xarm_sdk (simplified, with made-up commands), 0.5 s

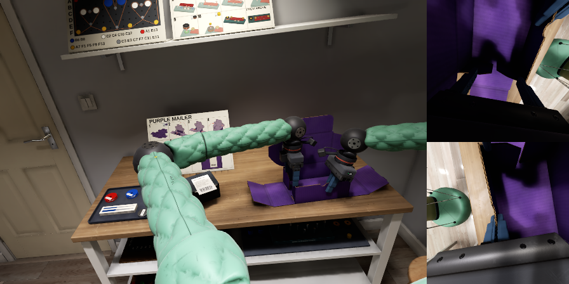R 730 -71 57, -5 34 -94, 99 14 -1, 3. L 774 59 91, -1 0 -100, -99 -11 1, 86. Base. Camera -25 245 675, 88 12 -45, 8 -99 -11
right.set_servo_cartesian([730.2, -71.0, 56.7, -179.6, -20.1, 97.8])
right.set_gripper_position(19)
left.set_servo_cartesian([774.4, 59.0, 90.7, 179.5, 0.1, -83.9])
left.set_gripper_position(663)
base.move(0.0, 0.0, 0.0)

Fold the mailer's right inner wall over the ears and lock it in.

right.set_servo_cartesian([733.4, -93.0, 96.0, -179.1, -20.3, 94.8])
right.set_gripper_position(97)
left.set_servo_cartesian([775.0, 58.4, 83.0, 179.7, -0.3, -83.4])
left.set_gripper_position(622)
